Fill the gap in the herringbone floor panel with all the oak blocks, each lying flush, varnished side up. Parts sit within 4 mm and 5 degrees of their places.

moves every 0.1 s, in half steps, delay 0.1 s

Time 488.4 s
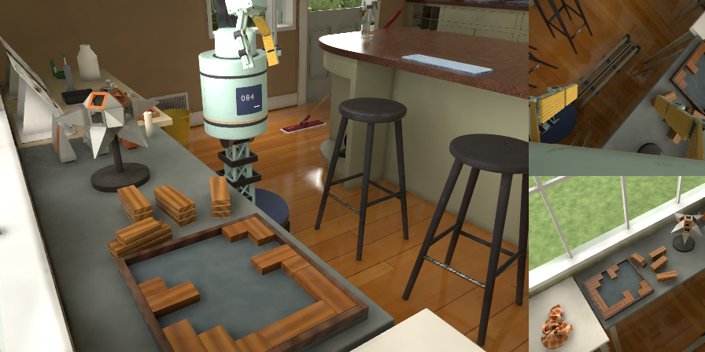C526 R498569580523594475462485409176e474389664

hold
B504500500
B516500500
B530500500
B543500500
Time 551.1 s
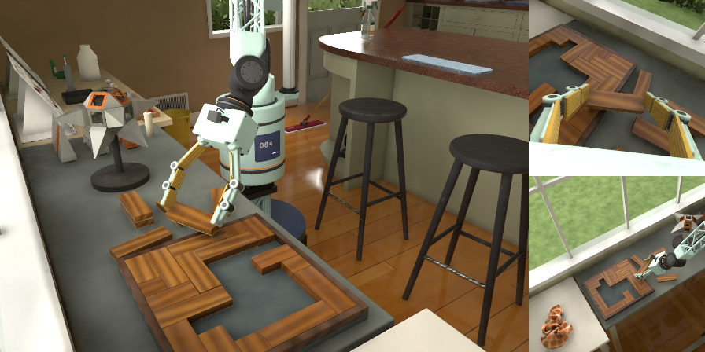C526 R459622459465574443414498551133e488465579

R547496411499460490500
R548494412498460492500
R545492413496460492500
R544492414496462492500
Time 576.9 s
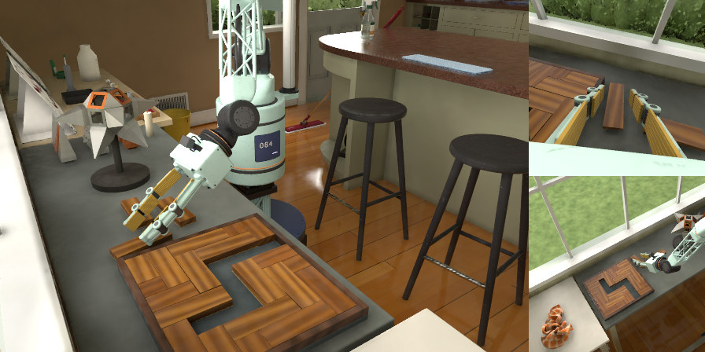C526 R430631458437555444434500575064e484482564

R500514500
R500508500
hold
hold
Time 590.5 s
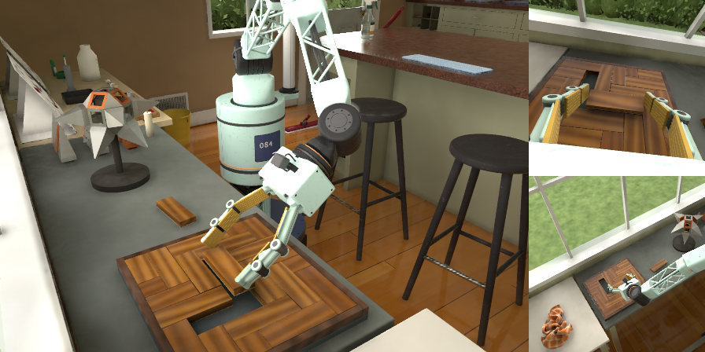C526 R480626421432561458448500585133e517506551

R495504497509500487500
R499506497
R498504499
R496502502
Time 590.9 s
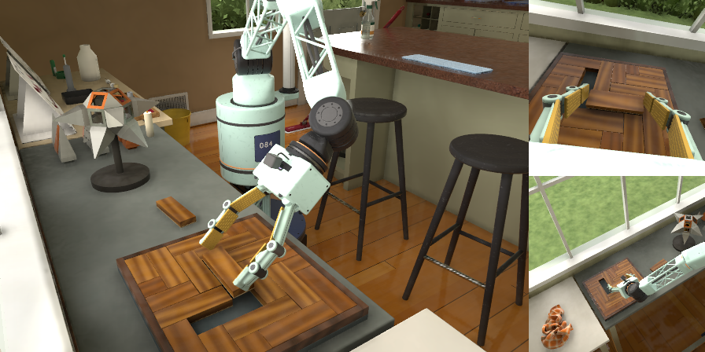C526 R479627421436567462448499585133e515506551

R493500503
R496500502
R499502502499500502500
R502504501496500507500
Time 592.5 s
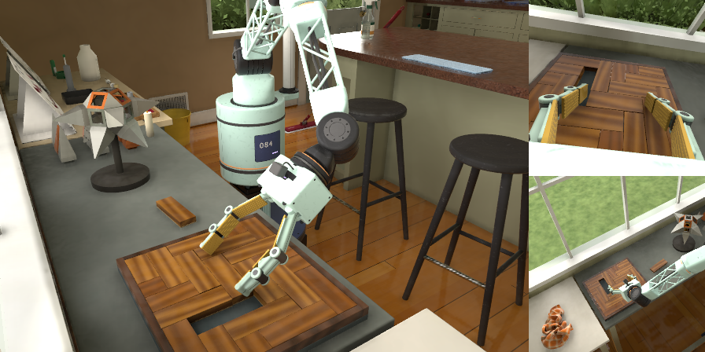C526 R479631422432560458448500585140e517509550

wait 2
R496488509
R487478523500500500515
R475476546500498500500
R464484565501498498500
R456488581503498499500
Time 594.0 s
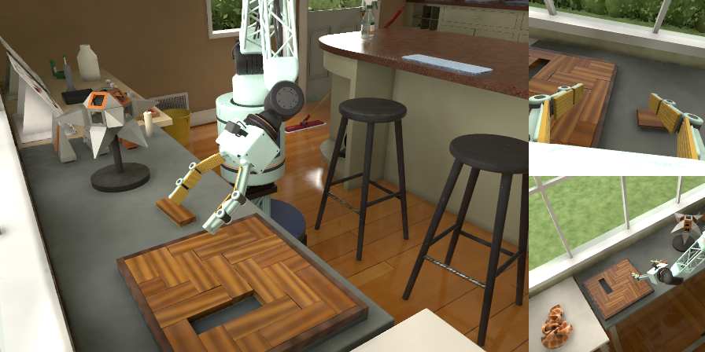C526 R455626466437561453441501581155e502475570

R449504589506500499500
R456506579
R462510566503502499500
R472512546
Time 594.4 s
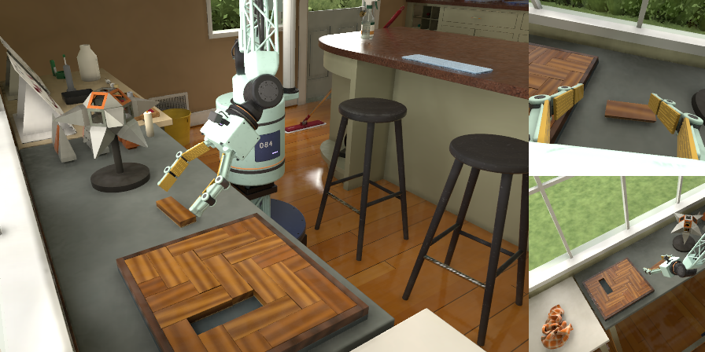C526 R445627485439563452439501579155e494467577

R479514532504502501500
R490514515
R495510504502502501500
R500506500
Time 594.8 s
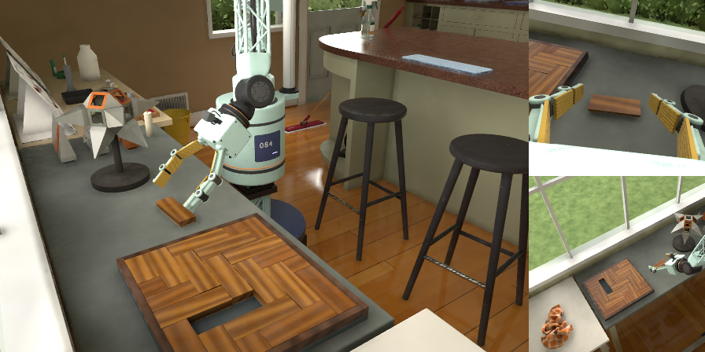C526 R440629492439563452439500579155e491466578

hold
hold
R500510500
R500518500
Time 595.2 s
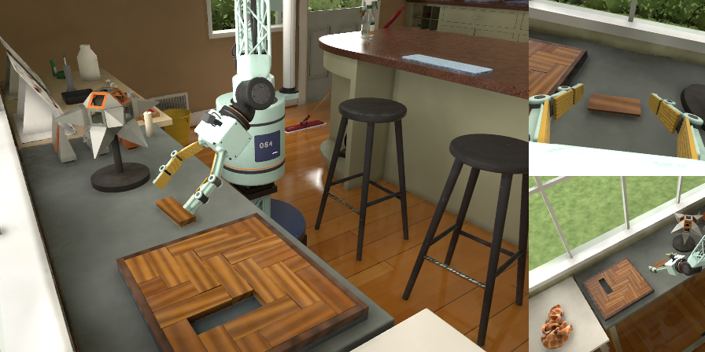C526 R440630492438563453439500579155e491467577

R500522500
R500518500
R501514498
R500508500
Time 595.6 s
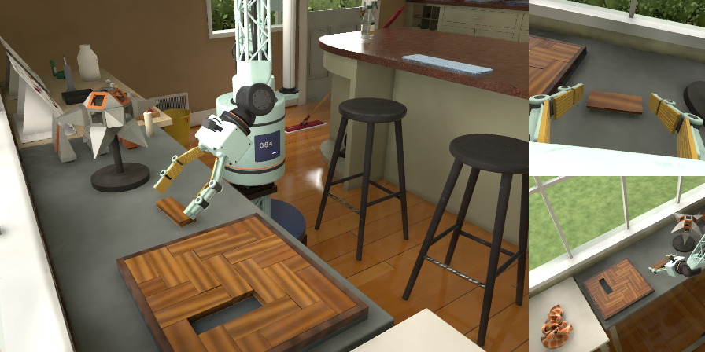C526 R440634492438563453439500579155e491470574

hold
hold
R500500500
R500502500500500500470
hold
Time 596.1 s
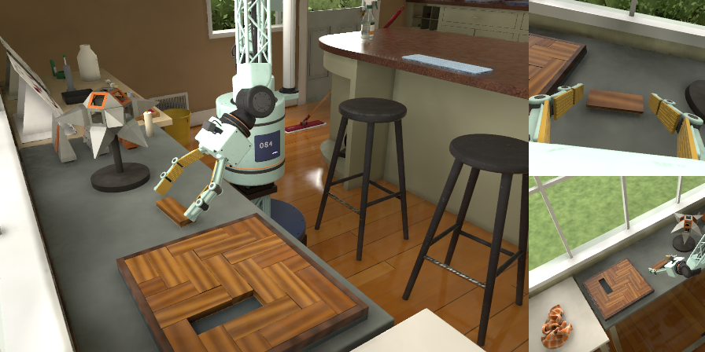C526 R440635492438563453439500579155e491471573

R500500500
hold
hold
hold
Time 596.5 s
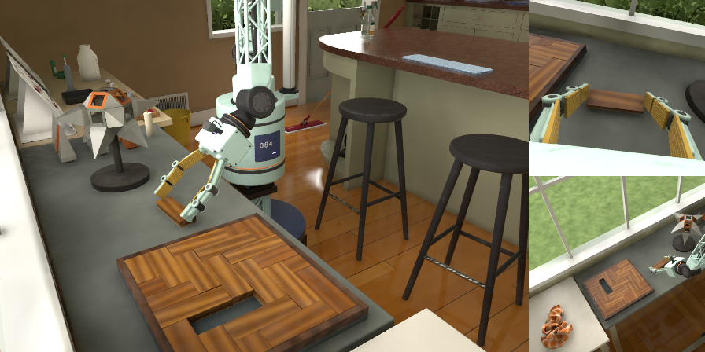C526 R440635492438563453439500579133e491471573

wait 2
R502482497501498498500
R506464487501496498500
R512454467504492493500
R521456442508484491500
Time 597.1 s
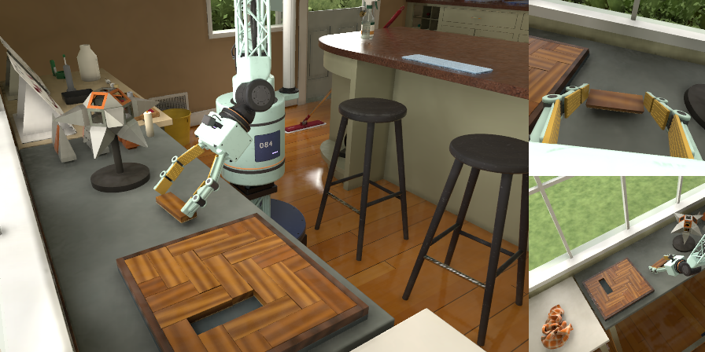C526 R442630490440564452437500578133e491468576

R530464422508476488500
R537474407506468487500
R538484403504464486500
R538486405503462488500
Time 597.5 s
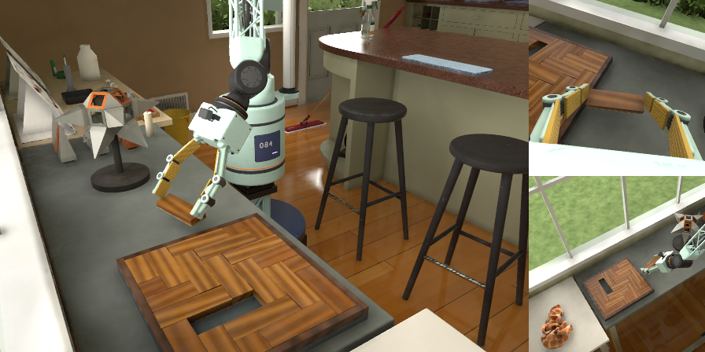C526 R448624473453572448425499566133e488464580

R537490407503460488500
R536492409502460489500
R534492412501460491500
R533494414500460493500
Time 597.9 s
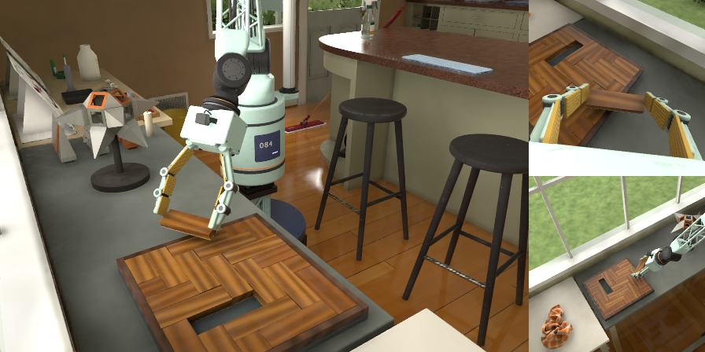C526 R456623453474577442410501543133e483466578

R534494415498460492500
R535492413497460493500
R534490412494462494500
R535488410493462496500
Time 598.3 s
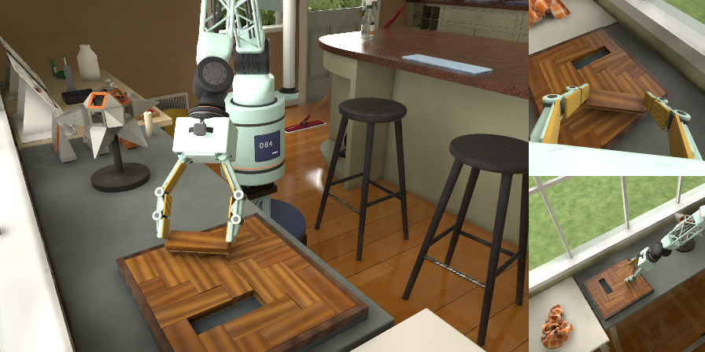C526 R464623437494578437401504515133e477472573

R532486408491462496500
R532494418491460496500
R530492417489462495500
R532496423486462496500
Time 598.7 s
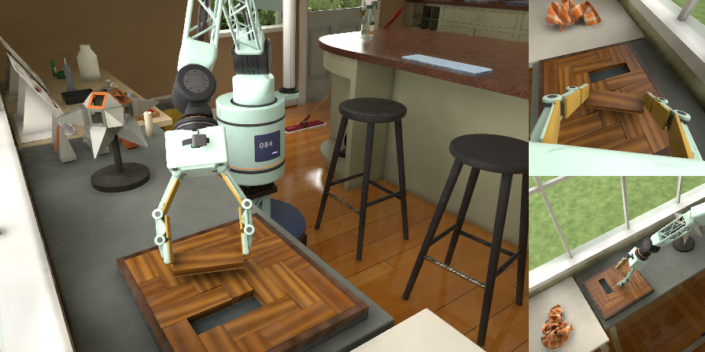C526 R471623420513576436401505487133e472481565

R529500426483464496500
R529502430482466495500
R527504437481468497500
R523506446482470498500
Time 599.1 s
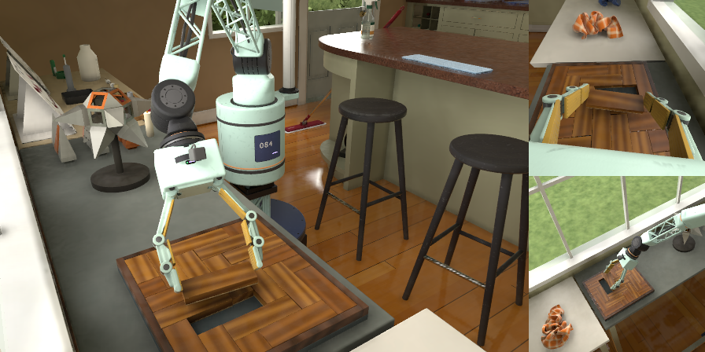C526 R477623404530570435408504461133e467494556

R517510459485478497500
R511514472488486497500
R506514487
R501514496494498498500
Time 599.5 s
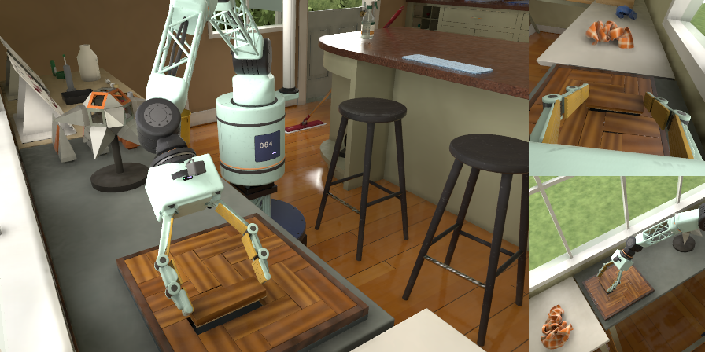C526 R481625396540564435415500448133e464506550

R500510500
R500510500500500500500
R501504503
hold
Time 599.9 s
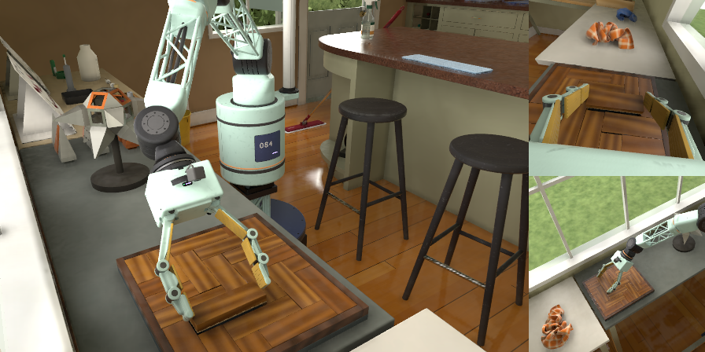C526 R481627396541563434415500447133e463508549

hold
hold
hold
R501502503493500496500
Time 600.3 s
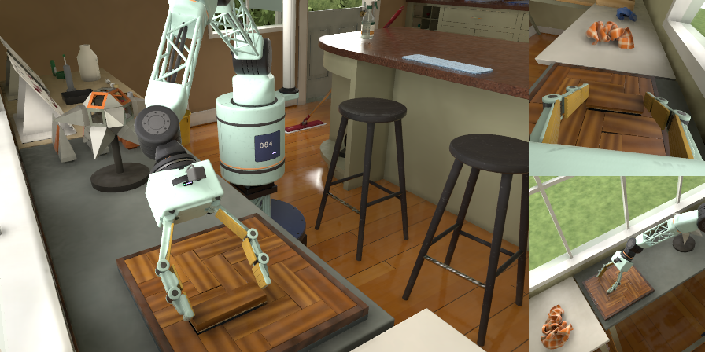C526 R481627396541563434415500447133e463508549

R497504505487500491500
R495506504488500492500
R499506502
R500504500
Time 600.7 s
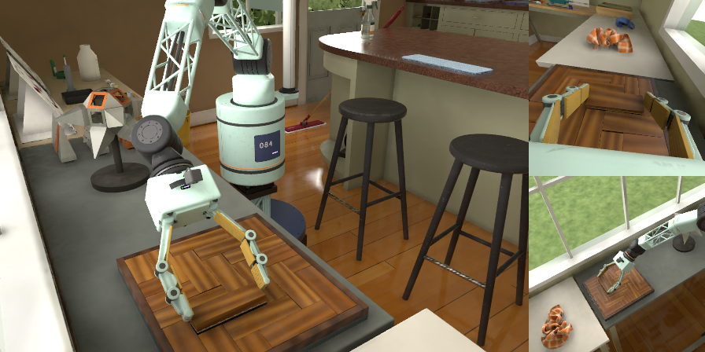C526 R481628397543557430415500448133e462508549

R499500502
hold
R500500500
R501504498505500503500
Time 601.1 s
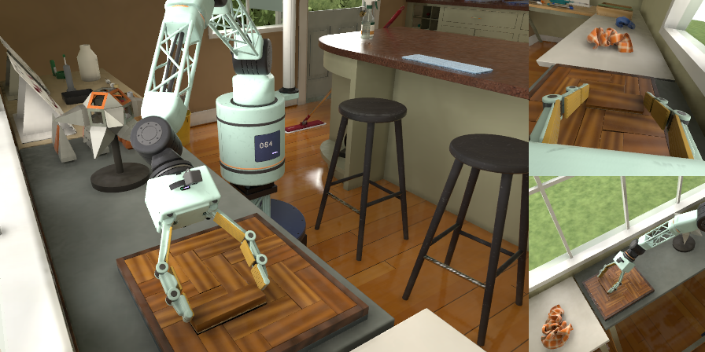C526 R481628397543557430415500447133e461509549

R501506498508500505500
R502506497510502507500
R500498500497500498500
hold
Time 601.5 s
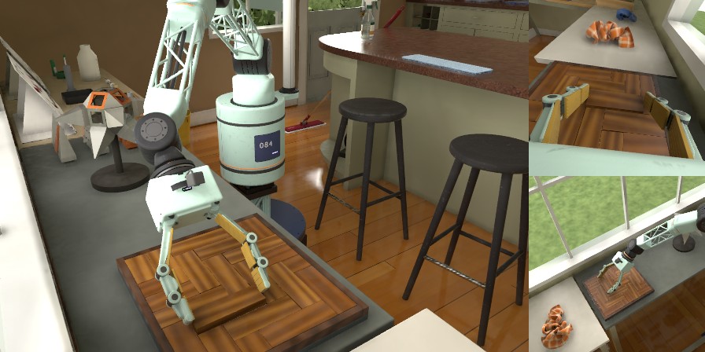C526 R481629397541562433415500448133e463509549

hold
hold
hold
hold
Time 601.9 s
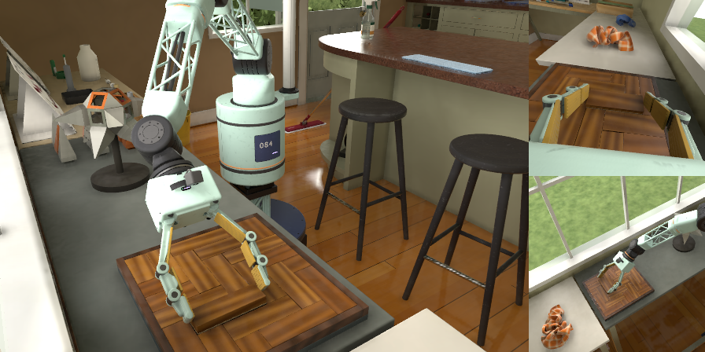C526 R481628397543558431415500447133e462509549

R500498500
R500492500
R500490500502500501500
R503494499508500505500
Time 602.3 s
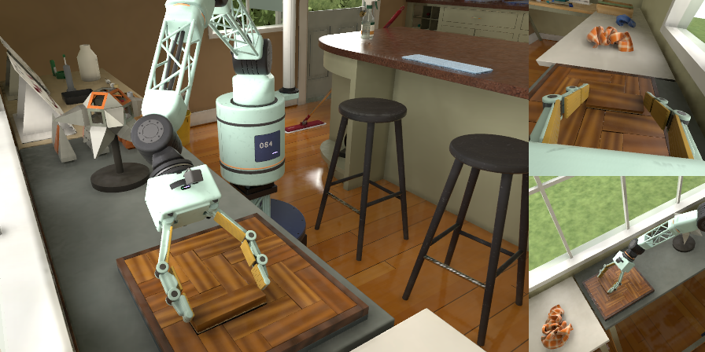C526 R481628397543558431415500447133e462508549

R502500497
R500502500497502498500
R498502503488502492500
R498502503490500493500
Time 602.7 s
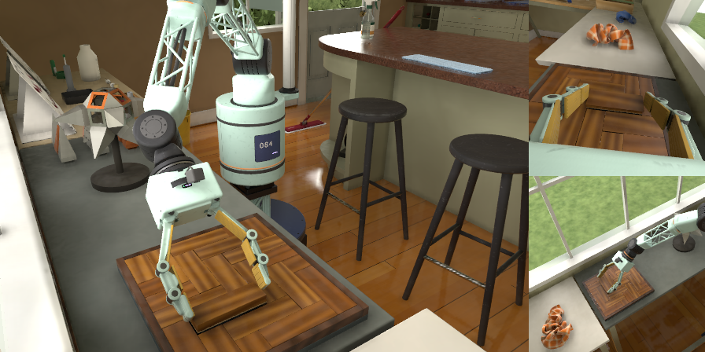C526 R481627397542559431415500448133e463508549

R497506501
hold
R499500502
hold
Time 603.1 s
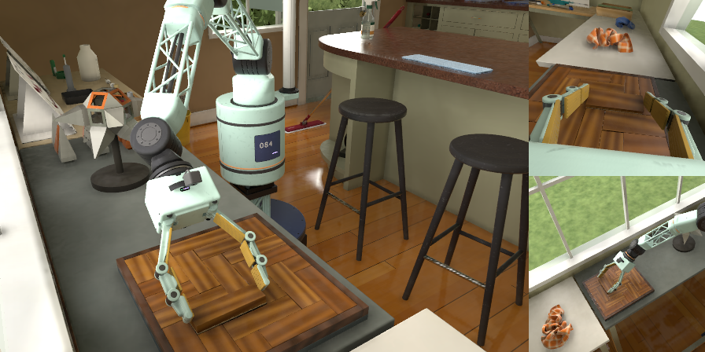C526 R481628397543557430415500448133e461509549

R500500500502500501500
R501504498507500504500
R502506497510500507500
R502508497510500507500
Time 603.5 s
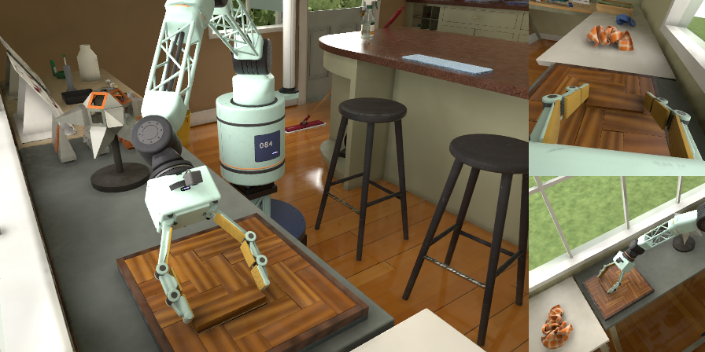C526 R481629397543559432415500447133e462509549

R501510498507500504500
R501508498
R500506500
R500504500
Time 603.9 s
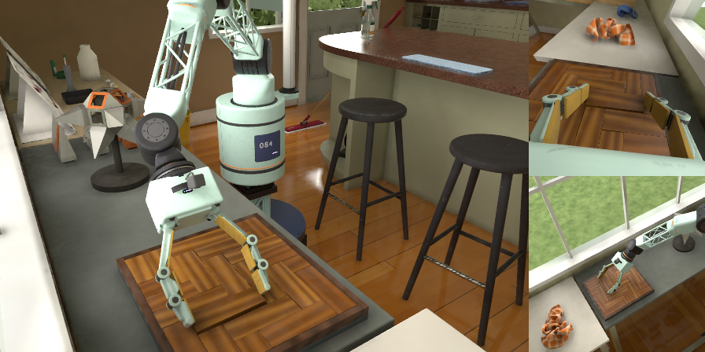C526 R481631397541563434415500447133e463510548

R499504502500500500510
R499502502500500500506
hold
hold
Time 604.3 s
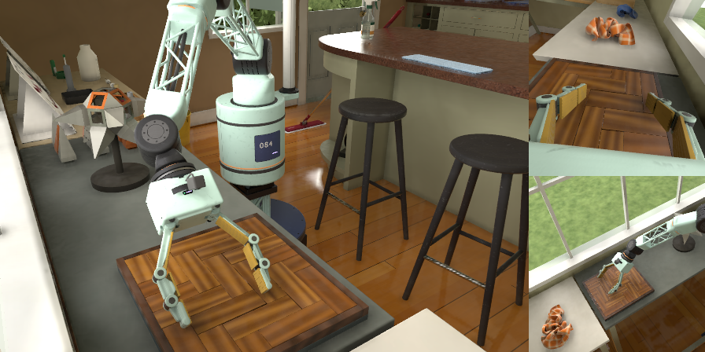C526 R481631397541563434415500447143e463510548

hold
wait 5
R503500499
hold
hold
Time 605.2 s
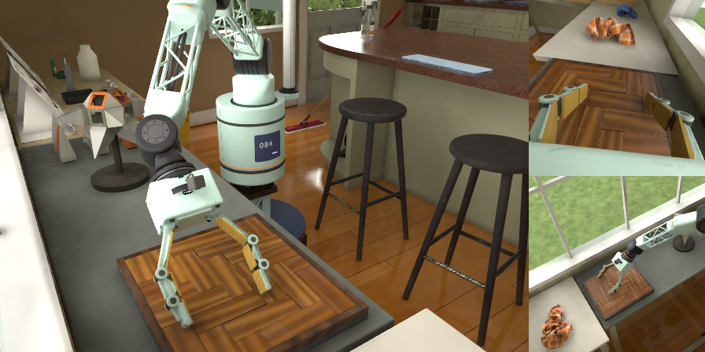C526 R481631397541563434415500447140e463510548

hold
R500482500500500500537
R498460503
R493432510
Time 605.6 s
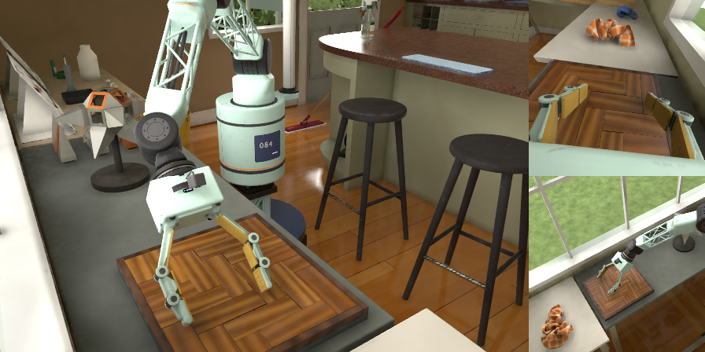C526 R481629397541563434415500447140e463509548

R489418517
R486410525
R483414530502500501500
R480428530
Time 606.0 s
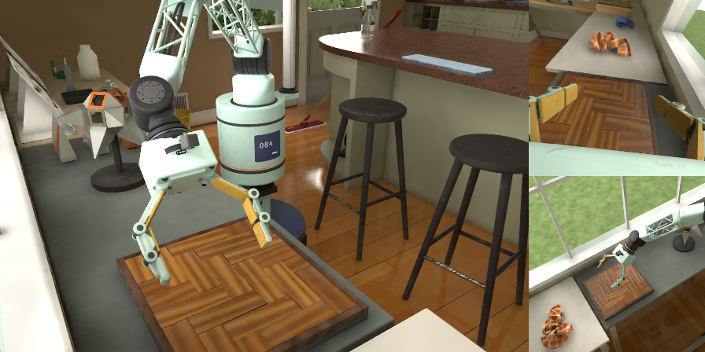C526 R478611401541563433415500448176e463497555

R482444527
R488464518
R492478512
R497492505
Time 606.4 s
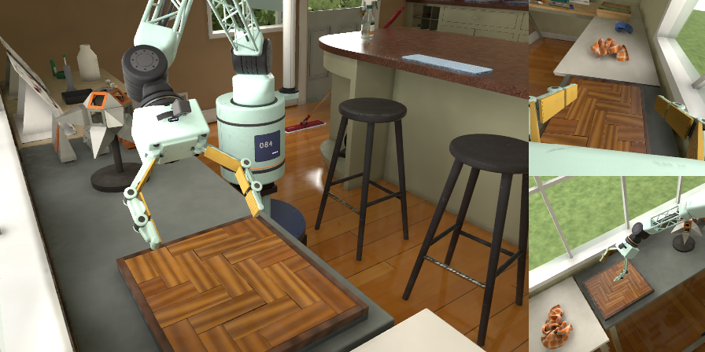C526 R475599406540563433414500448176e462487562

hold
R500500500
hold
hold
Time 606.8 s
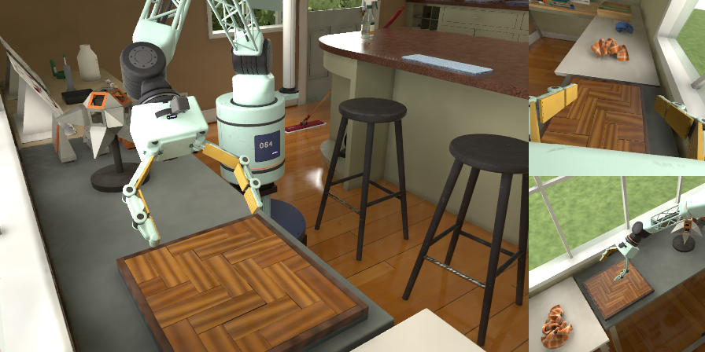C526 R475599407540563434415500448176e461486563

hold
hold
hold
hold
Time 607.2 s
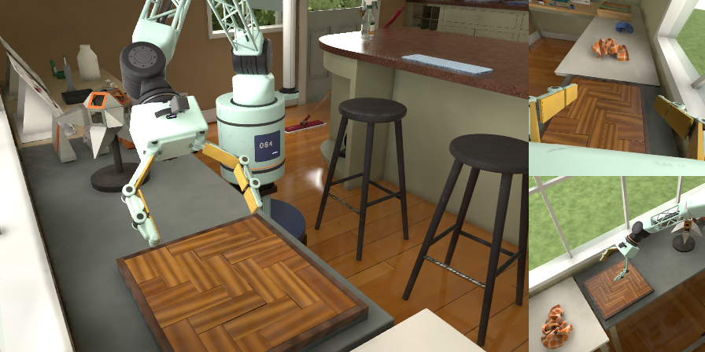C526 R475599407540563434415500448176e461486563

hold
hold
